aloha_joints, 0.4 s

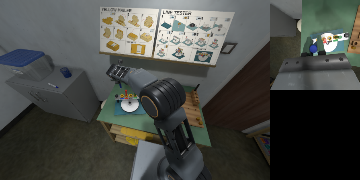R joints -48 32 82 -33 39 56, 512 415 300, 58 14 -80, 23 -97 0, 15. Torso joints 548. Base. Camera 17 184 773, 65 15 -74, 22 -98 0
[-0.846, 0.560, 1.439, -0.571, 0.678, 0.976, 0.16, 0.548, 0.000, 0.000, 0.000]

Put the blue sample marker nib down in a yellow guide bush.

[-0.846, 0.640, 1.508, -0.693, 0.555, 1.126, 0.07, 0.548, 0.000, 0.000, 0.000]
